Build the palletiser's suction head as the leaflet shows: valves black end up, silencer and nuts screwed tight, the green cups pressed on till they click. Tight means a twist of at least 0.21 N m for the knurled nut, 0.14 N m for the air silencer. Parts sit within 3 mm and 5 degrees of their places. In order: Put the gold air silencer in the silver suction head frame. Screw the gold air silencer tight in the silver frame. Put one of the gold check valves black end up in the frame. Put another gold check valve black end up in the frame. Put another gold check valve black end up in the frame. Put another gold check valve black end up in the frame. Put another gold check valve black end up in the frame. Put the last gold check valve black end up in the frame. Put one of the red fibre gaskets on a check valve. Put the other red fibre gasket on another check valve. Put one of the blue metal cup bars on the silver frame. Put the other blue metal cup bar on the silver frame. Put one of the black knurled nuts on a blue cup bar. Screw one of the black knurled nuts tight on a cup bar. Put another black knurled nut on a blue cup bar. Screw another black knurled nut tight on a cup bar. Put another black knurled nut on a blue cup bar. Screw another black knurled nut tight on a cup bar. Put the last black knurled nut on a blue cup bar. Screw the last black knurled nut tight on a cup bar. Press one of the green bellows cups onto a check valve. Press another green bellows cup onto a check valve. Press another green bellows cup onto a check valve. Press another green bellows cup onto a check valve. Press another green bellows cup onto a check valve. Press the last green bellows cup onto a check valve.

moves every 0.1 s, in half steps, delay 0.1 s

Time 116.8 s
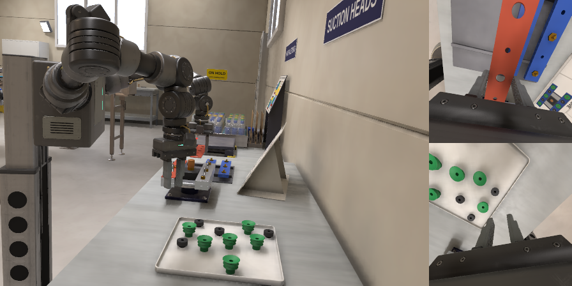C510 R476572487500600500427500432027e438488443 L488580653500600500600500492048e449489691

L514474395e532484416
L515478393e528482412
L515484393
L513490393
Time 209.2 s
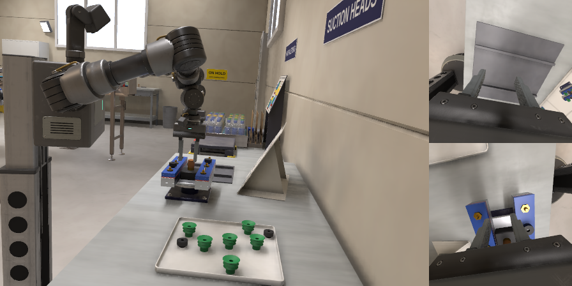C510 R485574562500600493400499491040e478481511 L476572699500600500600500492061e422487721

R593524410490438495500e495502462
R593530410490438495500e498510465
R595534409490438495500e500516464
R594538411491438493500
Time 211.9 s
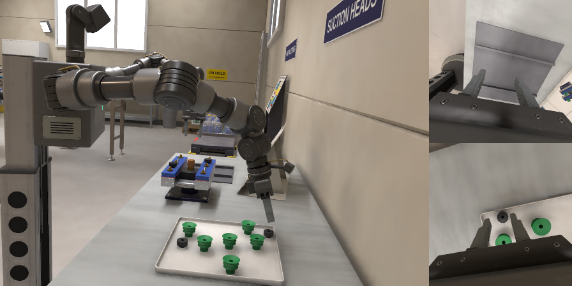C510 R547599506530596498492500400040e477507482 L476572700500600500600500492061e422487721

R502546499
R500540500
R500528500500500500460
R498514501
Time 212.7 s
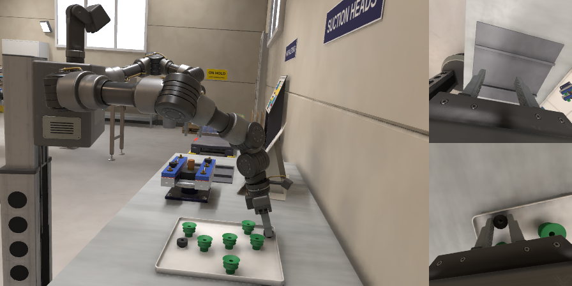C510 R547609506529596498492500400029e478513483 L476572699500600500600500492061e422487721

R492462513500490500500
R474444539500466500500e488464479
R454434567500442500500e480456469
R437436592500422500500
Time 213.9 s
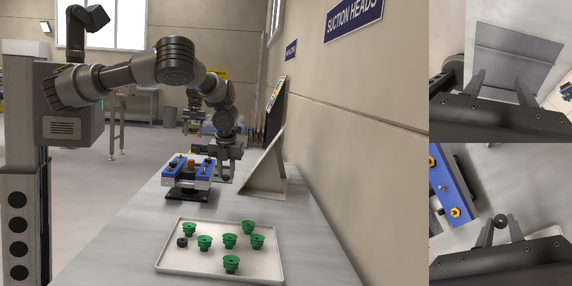C510 R510579556504596529600499490029e475488488 L476572699500600500600500492061e422487721

R415466607501402502500
R415476607501400502500
R415482607500398500500
R417488606500398500500
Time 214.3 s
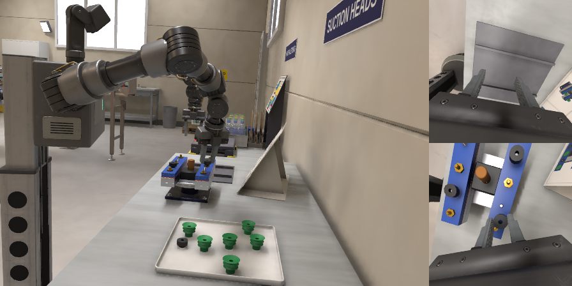C510 R493573577484596524582499558029e477481508 L476572699500600500600500492061e422487721

R416492604500400500500
R419494601500402500500
R422496598500406500500
R434504583500420500500
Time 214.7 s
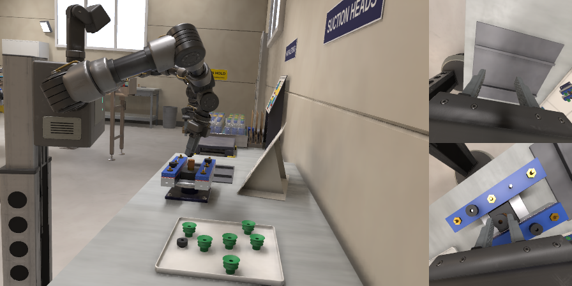C510 R476572598472596507525500597029e474476537 L476572700500600500600500492061e422487721

R448512567500434500500
R468516541500456500500
R484516521500476500500
R494510506
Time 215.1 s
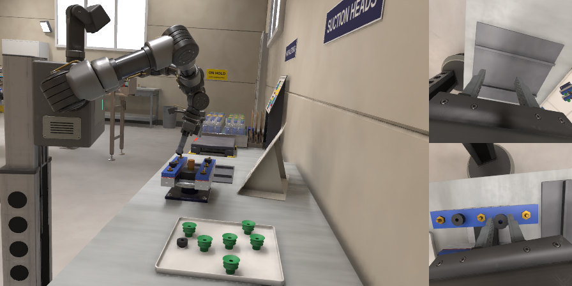C510 R468575608471596497490500600029e469476554 L476572700500600500600500492061e422487721

R498504501
hold
R500500500500500500500
hold
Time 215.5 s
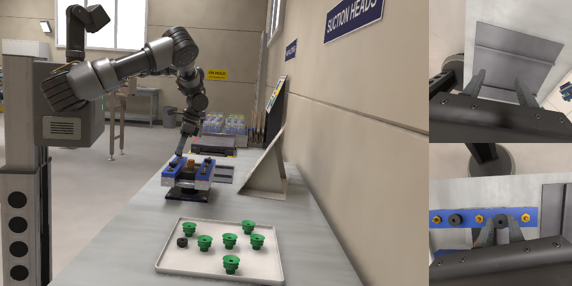C510 R467575608471596497489500599029e469476555 L476572700500600500600500492061e422487721

hold
R498506501
R498512501
R498514501
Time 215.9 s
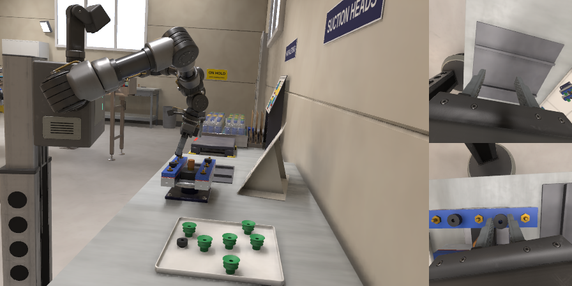C510 R467577609471596497489500599029e469477555 L476572699500600500600500492061e422487721

R500514500
R500514500
R499512498
R500506500
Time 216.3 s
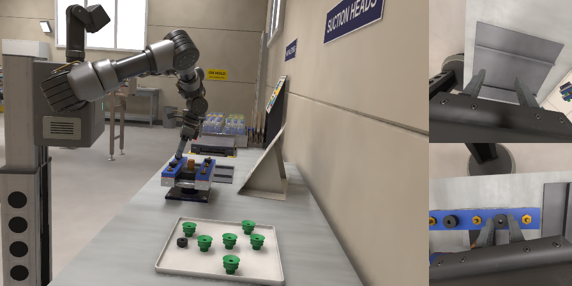C510 R467579609471596497489500599029e470479556 L476572700500600500600500492061e422487721

hold
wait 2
R500504500500500500510
R500504500500500500509
hold
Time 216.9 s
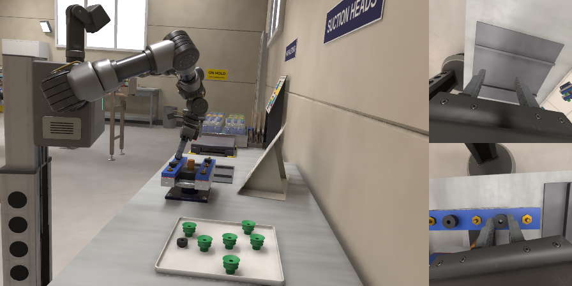C510 R467579609471596497489500599029e470479556 L476572699500600500600500492061e422487721

hold
hold
R499498498502500493500
R499498498502500487500
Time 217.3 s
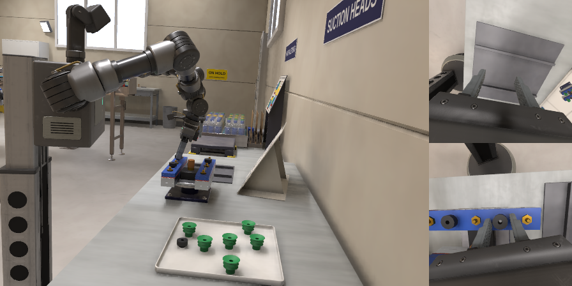C510 R467580609471596497489500599038e470479556 L476572700500600500600500492061e422487721

R500500500503500480500e486474503
R500502500503500473500
R502500499503500471500
R502500499503500473500
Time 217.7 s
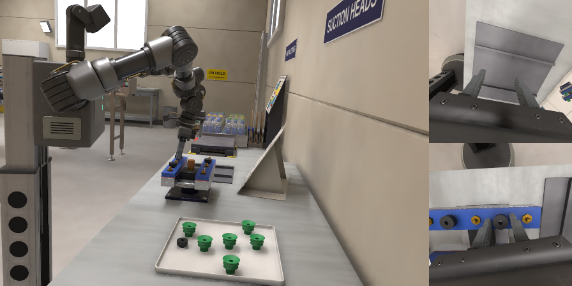C510 R468580609487599499489500599038e467474557 L476572700500600500600500492061e422487721

R502500499501500478500
R500500500502500487462
hold
R502500499499500498500
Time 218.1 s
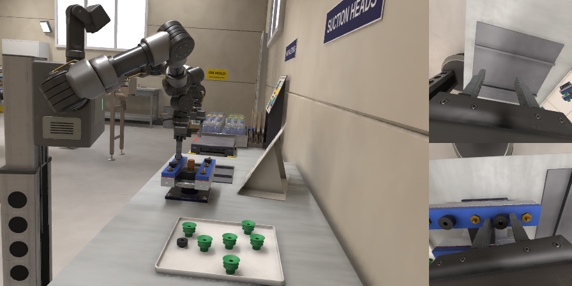C510 R468580609500600500489500599030e465472558 L476572700500600500600500492061e422487721

hold
R500500500499508498500
R500502500500548500500
R500504500500594500500
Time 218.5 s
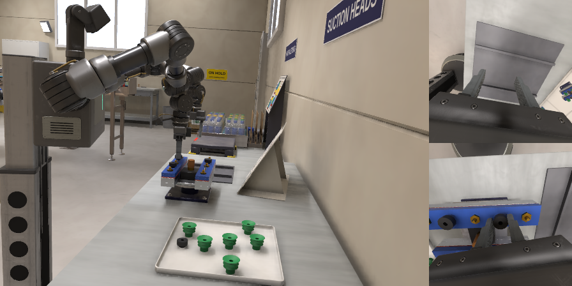C510 R468580609500600500495500600029e465472558 L476572700500600500600500492061e422487721

R499504498500620500500
R501504497500628500500
R501504497500628500500
R499504498500628500500
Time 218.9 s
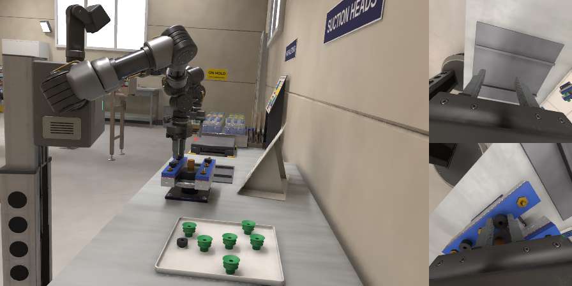C510 R468580609500600500570500571029e469478555 L476572700500600500600500492061e422487721

R499504498500628500500
R499504498500628500500e514526493
R499504498500626500500
R499504498500626500500
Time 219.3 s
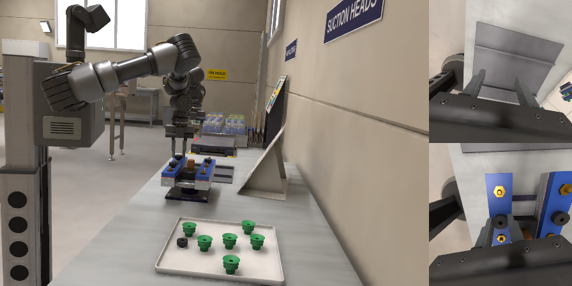C510 R468580609500600500599499489029e472483554 L476572700500600500600500492061e422487721

R499504498500628500500
R499504498500626500500e513526493
R499504498500626500500
R499504498500628500500e506512494
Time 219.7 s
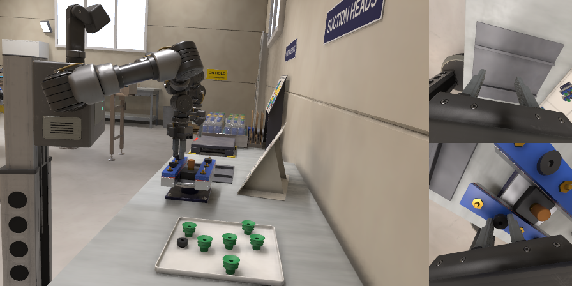C510 R468580609500600499554499416029e475488552 L476572700500600500600500492061e422486721

R497504499500626500500e501502497
R497504499500626500500e502506499
R497504499500626500500e501502497
R497504499500628500500
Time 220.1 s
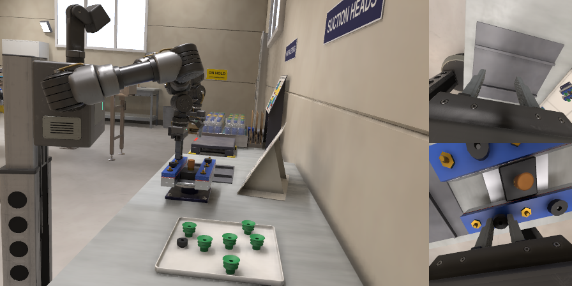C510 R468580609500600500467500406029e475489552 L476572700500600500600500492061e422487721

R497504499500626500500e501500497
R497504499502626499500e501500497
R498504501500626500500e500498500
R500504500500628500500e501502497
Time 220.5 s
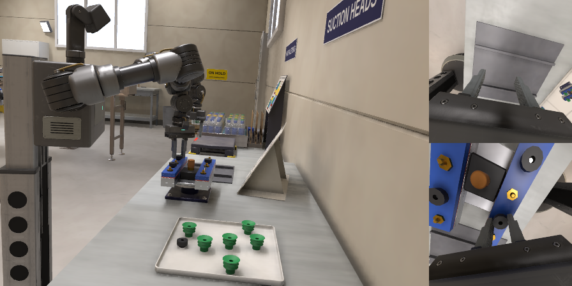C510 R468580609500600500406500467029e475489552 L476572700500600500600500492061e422487721

R500504500500626500500
R500504500500622500500e504510499
R500504500502594499500e499494498
R500504500502562499510
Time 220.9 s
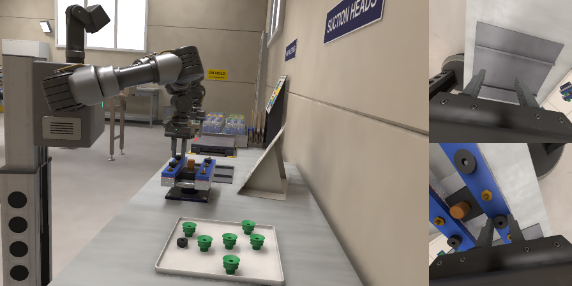C510 R468580609500600500413500550029e475489552 L476572699500600500600500492061e422487721

R500504500500530500509
hold
hold
R500500500500492500500
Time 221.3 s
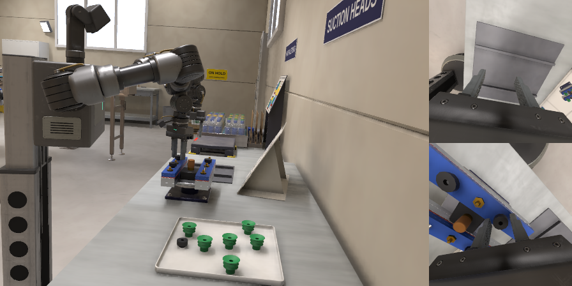C510 R468581609500600500425500566038e475490552 L476572700500600500600500492061e422487721

R497498499500450500500
R498498501500404500500e492478503
R500500500500380500500
R502500499500374500500e487472507
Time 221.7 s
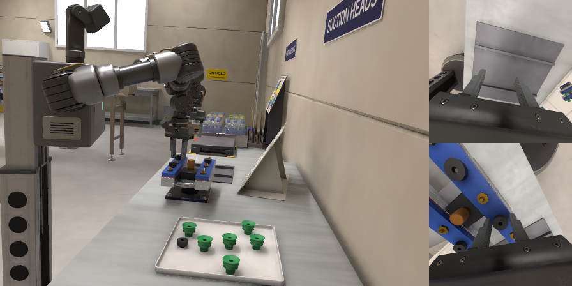C510 R468581609500600500404500527038e474486553 L476572700500600500600500492061e422487721

R499500498500376500500
R500498500500376500500e486472507
R497500499500374500500
R499500498500374500500e484472510
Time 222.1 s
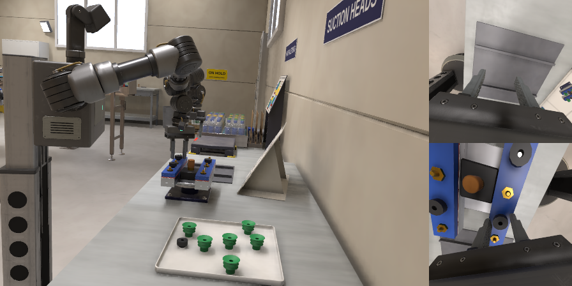C510 R468581609500600500419500442038e471481554 L476572700500600500600500492061e422487721

R500500500500374500500
R500498500500374500500
R500500500500374500500e481474513
R500500500500374500500
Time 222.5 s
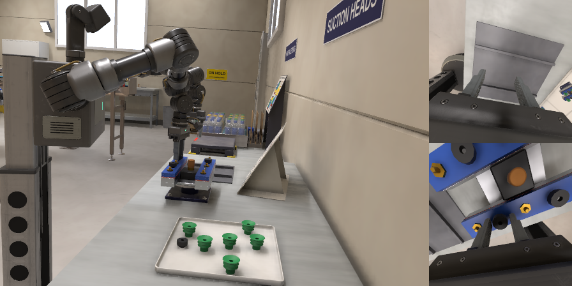C510 R468581609500600499495499400038e468476557 L476572700500600500600500492061e422487721

R500500500500374500500e487484507
R500500500500374500500
R502500499502376499500e503502497
R501498497500376500500
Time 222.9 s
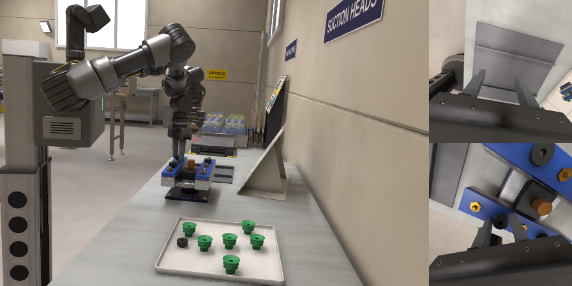C510 R468581609500600499576499434038e466473558 L476572700500600500600500492061e422487721

R499500498500374500500e505504496
R500500500500374500500
R498500501500374500500e503504497
R500498500500374500500
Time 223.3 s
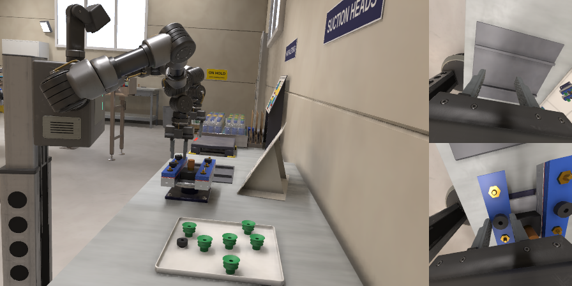C510 R468581609500600500598500518038e466473558 L476572700500600500600500492061e422487721

R499500498500376500500e503504497
R500500500500380500500
R500500500500406500500e500500500
R500500500500442500462e505506496
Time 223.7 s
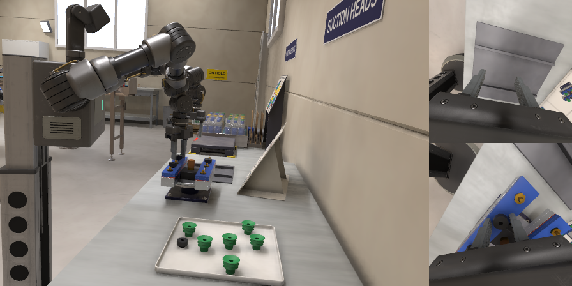C510 R468581609500600500550500586038e466473558 L476572699500600500600500492061e422487721

R499500498500472500500
hold
hold
hold
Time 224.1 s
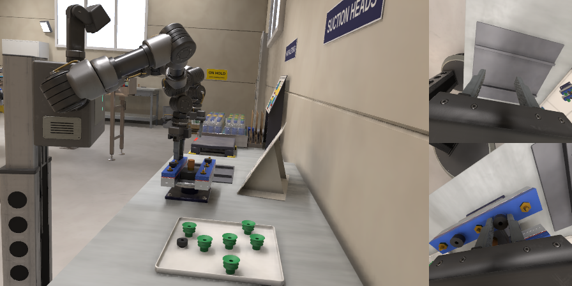C510 R468581609500600500533500594028e466474557 L476572700500600500600500492061e422487721

hold
R499500498500550500500
R499500498500600500500
R499500498500626500500
R499500498500626500500
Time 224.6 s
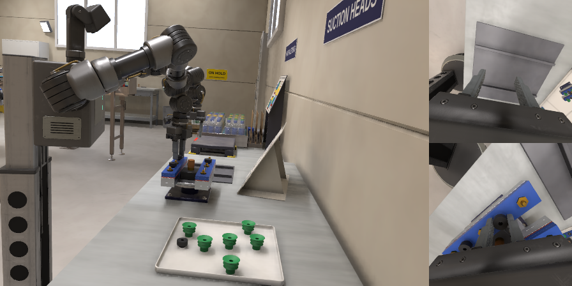C510 R468581609501600500571500570028e469477556 L476572700500600500600500492061e422487721

R499500498500626500500
R499500498500626500500
R499500498500624500500
R499500498500624500500
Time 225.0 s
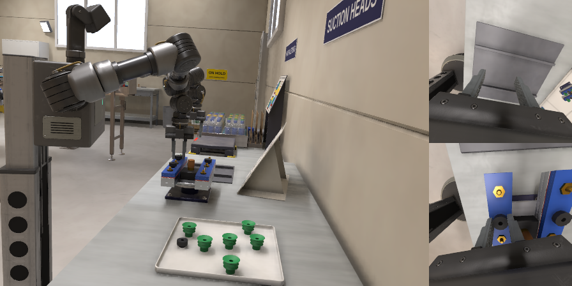C510 R468581609500600499599500488028e473483554 L476572700500600500600500492061e422487721

R499500498500626500500e512524492
R499500498500626500500
R499500498500626500500
R499500498500626500500e508516493
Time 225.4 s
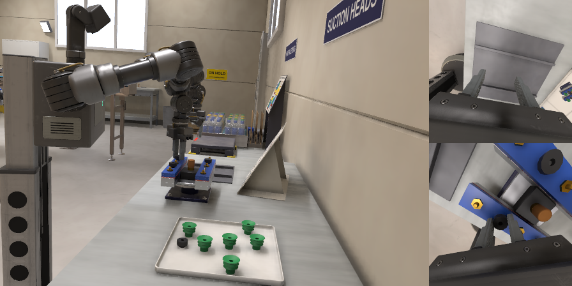C510 R468581609500600499553499415028e475489552 L476572700500600500600500492061e422487721

R499500498500626500500e501500497
R499500498500626500500
R499500498500626500500e499496498
R499500498500626500500
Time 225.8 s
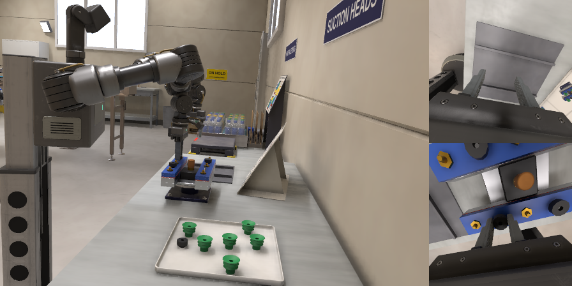C510 R468581609499600500467499406028e475490552 L476572700500600500600500492061e422487721

R499500498500626500500e501498497
R499500498500626500500e500498500
R499500498500626500500e500500500
R499500498500626500500e498496501
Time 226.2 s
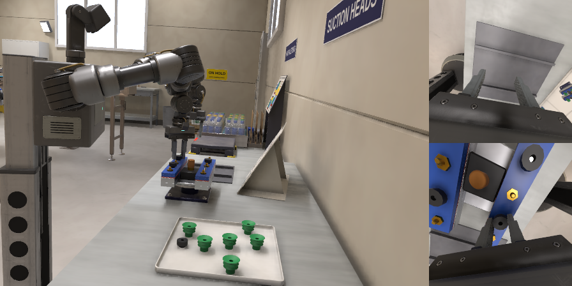C510 R468581609499600500405500467028e476490552 L476572700500600500600500492061e422487721

R500500500500626500500
R500500500500620500500e504512499
R500500500500594500500
R500500500500560500510e500500500
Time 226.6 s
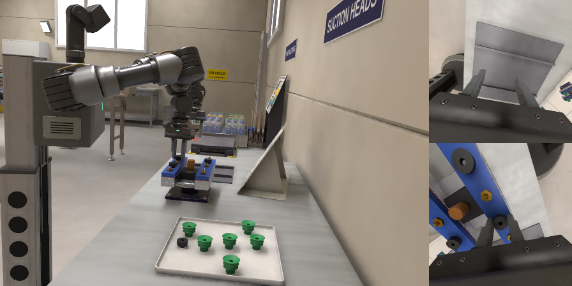C510 R468581609500600500414500550028e476491551 L476572700500600500600500492061e422487721

R499500498500530500500
hold
hold
R500500500500492500500
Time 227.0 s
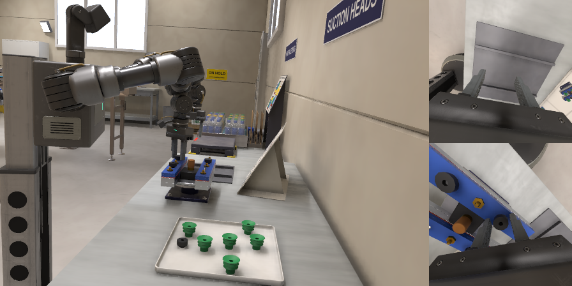C510 R468581608500600500425500566038e476491551 L476572700500600500600500492061e422487721

R500500500500450500500
R500498500500404500500e491476505
R500498500500378500500
R500498500500374500500
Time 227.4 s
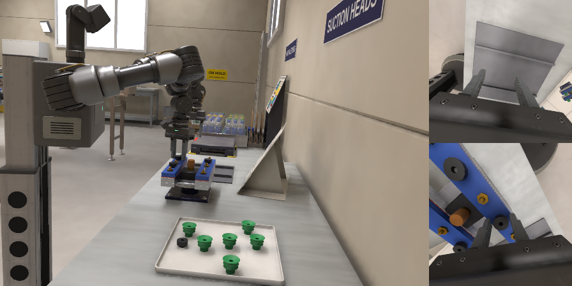C510 R468581609500600500404500527038e475487552 L476572700500600500600500492061e422486721

R498500501500374500500e487474507
R500500500500374500500
R500500500502374499500
R500500500502376499500e484472510
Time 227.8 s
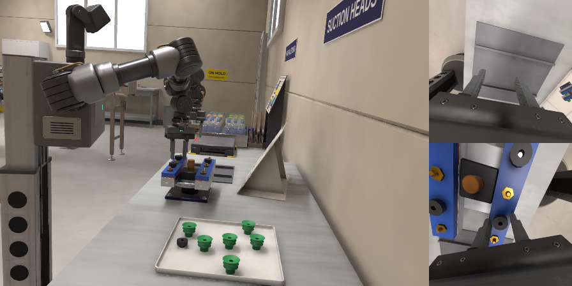C510 R468581609499600500419499441038e472483554 L476572700500600500600500492061e422487721

R499500498500376500500
R499498498499374498500
R498498501500374500500
R500500500500374500500e479472514
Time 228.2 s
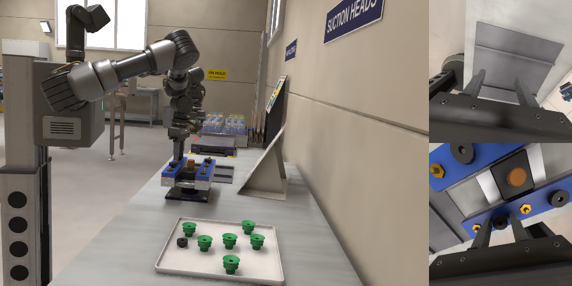C510 R468581609500600500495500400038e469477556 L476572700500600500600500492061e422487721

R502500499500376500500
R500498500500376500500e492488503
R500498500500374500500
R500500500500374500500e503502497
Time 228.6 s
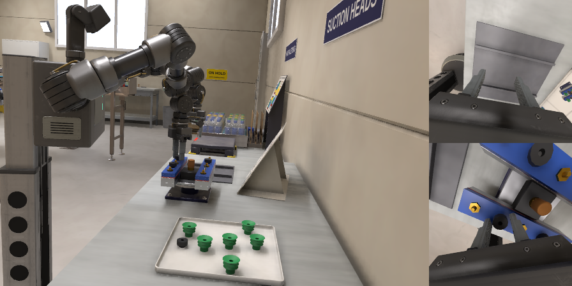C510 R468581609500600499575500434038e466474558 L476572700500600500600500492061e422487721

R500500500500374500500
R499500498500374500500e503502497
R499500498500374500500
R500500500501376502500e503502497
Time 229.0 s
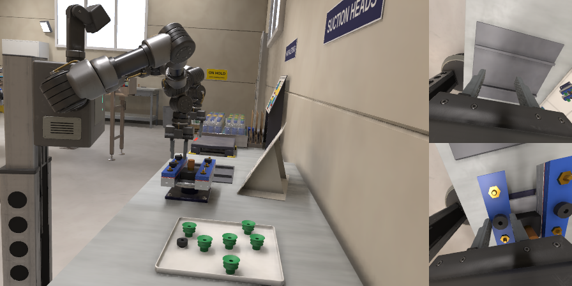C510 R468581609501600499598500518038e466473558 L476572700500600500600500492061e422487721

R500500500500374500500e503504497
R500500500500380500500e505506496
R500500500500408500500
R500500500500440500462
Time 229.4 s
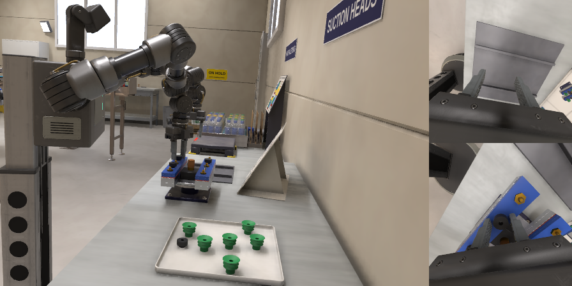C510 R468581609500600500551500586038e466474558 L476572700500600500600500492061e422487721

R500500500500470500500
hold
hold
R499500498500510500500
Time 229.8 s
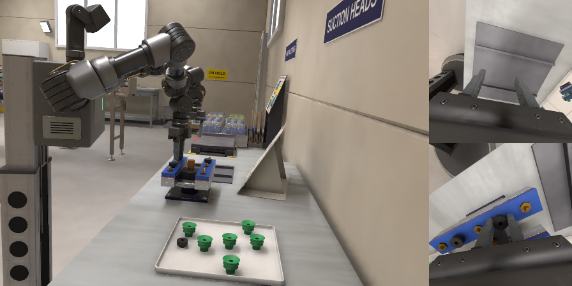C510 R468581609500600500533500594029e466473558 L476572700500600500600500492061e422487721

R499500498500550500500
R499500498500596500500
R499500498500620500500
R499500498500626500500
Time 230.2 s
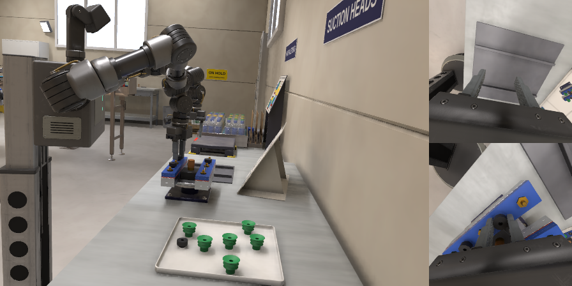C510 R468581609500600500571500570028e469477556 L476572700500600500600500492061e422487721

R499500498500626500500e516522490
R499500498500626500500
R499500498500624500500
R499500498500626500500
